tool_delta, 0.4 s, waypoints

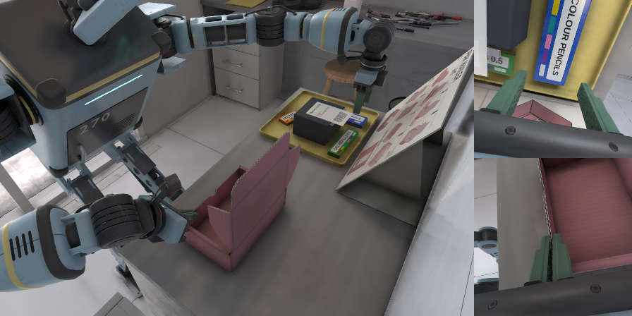R -125 554 428, 42 70 57, 80 1 -60, 2. L 362 538 827, -1 100 -2, 60 3 80, 66. Base. Camera 1372, -3 67 74, 100 4 0

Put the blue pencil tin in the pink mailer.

R500500500500500500498 L499502505499501500503 B500500500
